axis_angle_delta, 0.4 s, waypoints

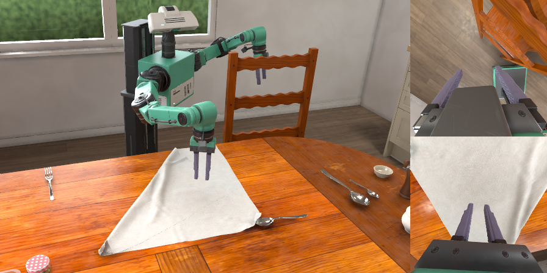R 467 -508 825, 2 -3 -100, -95 -30 -1, 26. L 404 329 916, 17 5 -99, 0 -100 -5, 80. Camera 937 -1568 1552, -36 82 -45, 91 42 4

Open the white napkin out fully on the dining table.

right position: 6.6 8.8 -3.5; rotation: 0.89 0.43 0.12 1.9
left position: 0.0 0.0 0.0
